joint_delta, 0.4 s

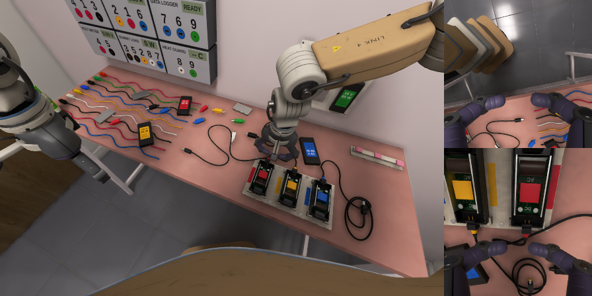R joints 107 17 -122 105 -67 4 116, 384 -205 48, 7 -12 -99, 50 86 -7, 26, tips 0 -22 130, 0 21 131. L joints 134 35 -111 133 -70 30 56, 289 234 206, 0 0 -100, 64 77 0, 32, tips 0 25 130, 0 -24 131. Torso joints 602. Base. Head -6 54. Camera 90 -6 525, 58 -6 -81, -10 -99 0

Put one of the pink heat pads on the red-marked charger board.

R552661455534508515367501t500500500i500500500 L500500500499500500499499t500501500i500499500 B500500500
